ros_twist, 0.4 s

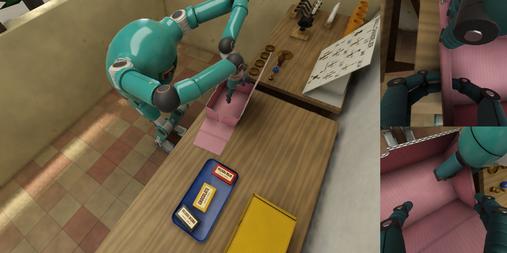R 540 50 81, 7 34 -94, 24 91 35, 120, tips 0 -69 145, 12 68 146, -12 68 146. L 503 117 25, 35 -5 -93, -2 -100 5, 6, tips 0 12 129, 12 -12 131, -12 -10 131. Base. Camera 715 -604 785, -32 43 -84, 85 52 -6

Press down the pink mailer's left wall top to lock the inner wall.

right_twist: {linear: {x: 0.002, y: -0.012, z: -0.052}, angular: {x: 0.00, y: 0.00, z: 0.00}}
right_gripper: {position: 0.120}
right_thumb: {thumb_x: 0.000, thumb_y: 0.000, thumb_z: 0.000}
right_index: {index_x: 0.000, index_y: 0.000, index_z: 0.000}
right_middle: {middle_x: 0.000, middle_y: 0.000, middle_z: 0.000}
left_twist: {linear: {x: 0.000, y: 0.000, z: 0.000}, angular: {x: 0.00, y: 0.00, z: 0.00}}
left_gripper: {position: 0.000}
left_thumb: {thumb_x: 0.000, thumb_y: 0.003, thumb_z: 0.003}
left_index: {index_x: 0.000, index_y: -0.003, index_z: 0.000}
left_middle: {middle_x: 0.000, middle_y: 0.000, middle_z: 0.000}
cmd_vel: {linear: {x: 0.000, y: 0.000}, angular: {z: 0.000}}
